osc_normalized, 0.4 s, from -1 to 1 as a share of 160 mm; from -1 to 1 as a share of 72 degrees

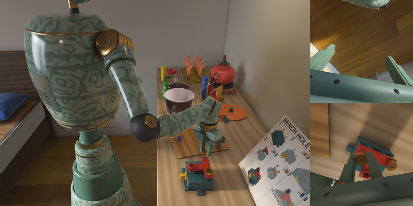R 226 -529 117, 0 0 -100, -17 -99 0, 26. L 346 40 31, 0 0 -100, 0 100 0, 110. Base. Camera -468 -921 773, 63 62 -48, 69 -72 -3

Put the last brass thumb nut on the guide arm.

[-0.005, -0.005, -0.026, 0.000, 0.000, 0.000, 0.64, 0.000, 0.000, 0.000, 0.000, 0.000, 0.000, -1.00, 0.000, 0.000, 0.000]
